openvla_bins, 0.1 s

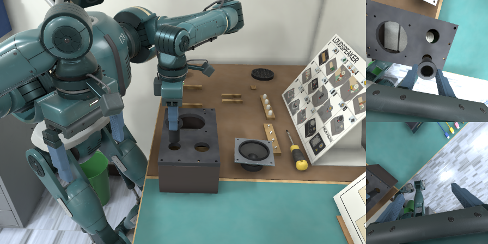R -151 51 535, 0 82 57, -53 48 -69, 110. L -24 -6 809, 0 83 56, -3 56 -83, 42. Base. Camera 656, 0 -82 -57

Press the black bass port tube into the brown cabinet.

128 128 128 128 128 128 255 129 129 129 128 128 128 74 128 128 128
